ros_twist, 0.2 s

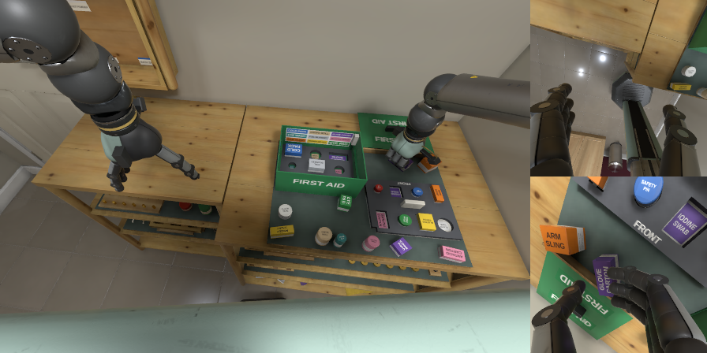R 595 -483 915, 15 -23 -96, -51 81 -28, 36, tips 0 -59 145, 23 -5 136, 0 -6 136, -23 -5 136. L 408 210 1141, 0 0 -100, 0 -100 0, 126, tips 0 76 145, 23 -74 147, 0 -74 147, -23 -74 147. Base. Camera 126 -4 1550, 55 -2 -83, -5 -100 0

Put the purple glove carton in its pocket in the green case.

right_twist: {linear: {x: -0.004, y: 0.007, z: -0.075}, angular: {x: 0.00, y: 0.00, z: 0.00}}
right_gripper: {position: 0.036}
right_thumb: {thumb_x: 0.000, thumb_y: 0.000, thumb_z: 0.000}
right_index: {index_x: 0.000, index_y: 0.000, index_z: 0.000}
right_middle: {middle_x: 0.000, middle_y: 0.000, middle_z: 0.000}
right_ring: {ring_x: 0.000, ring_y: 0.000, ring_z: 0.000}
left_twist: {linear: {x: 0.000, y: 0.000, z: 0.000}, angular: {x: 0.00, y: 0.00, z: 0.00}}
left_gripper: {position: 0.126}
left_thumb: {thumb_x: 0.000, thumb_y: 0.000, thumb_z: 0.000}
left_index: {index_x: 0.000, index_y: 0.000, index_z: 0.000}
left_middle: {middle_x: 0.000, middle_y: 0.000, middle_z: 0.000}
left_ring: {ring_x: 0.000, ring_y: 0.000, ring_z: 0.000}
cmd_vel: {linear: {x: 0.000, y: 0.000}, angular: {z: 0.00}}
